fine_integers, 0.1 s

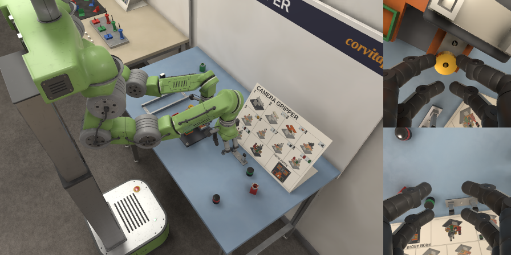R 435 -358 222, 0 0 -100, 10 99 0, 34, tips 18 -25 147, 18 25 147, -18 25 147, -18 -24 146. L 515 -123 104, 0 0 -100, 89 45 0, 20, tips 19 16 147, 18 -20 147, -18 -10 146, -18 11 146. Base. Camera -48 -881 1174, 34 54 -77, 84 -55 -1
43479,-35767,22166,-1644,-31364,13,3374,1816,-2503,14660,1842,2471,14661,-1842,2465,14662,-1842,-2449,14623,51462,-12280,10414,-16474,-26743,6,1998,1852,1626,14663,1842,-1972,14653,-1842,-1034,14581,-1842,1086,14564,0,0,0

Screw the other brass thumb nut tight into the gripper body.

43472,-35737,22182,-1645,-31368,35,3379,1749,-2555,14678,1842,2505,14659,-1842,2459,14642,-1842,-2410,14622,51456,-12285,10427,-16479,-26745,13,155,1852,-1174,13163,1842,1828,12553,-1842,2266,12381,-1842,-2114,12464,-13,21,-1
